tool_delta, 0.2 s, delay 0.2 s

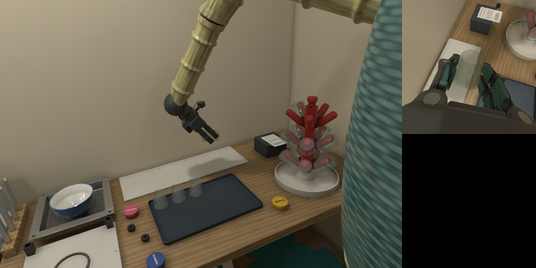R -11 472 1013, 48 77 42, 47 18 -86, 50. Camera 673, -4 42 91, 100 9 0

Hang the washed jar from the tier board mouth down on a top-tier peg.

R584532465493486515490
